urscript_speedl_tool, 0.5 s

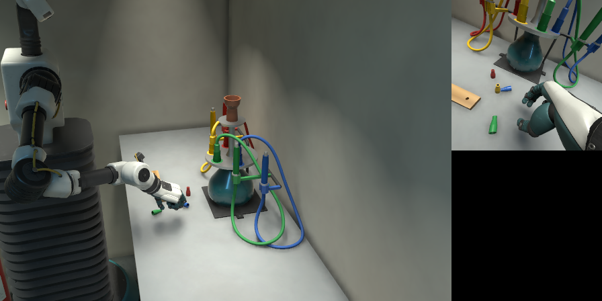R -187 858 1305, -9 95 30, 96 0 26, 32, tips 15 23 124, 23 71 125, 7 71 126, -10 41 66, -22 39 60. Base. Camera 922, 0 44 90, 100 -1 0

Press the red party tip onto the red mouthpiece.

speedl(in_tool([0.000, -0.001, 0.000, 0.00, 0.00, 0.00]), a=5)
rq_move(170)
set_thumb([0.000, 0.000, 0.000])
set_index([0.000, 0.000, 0.000])
set_middle([0.000, 0.000, 0.000])
set_ring([0.000, 0.000, 0.000])
set_little([0.000, 0.000, 0.000])
set_base([-0.039, 0.083, 0.354])
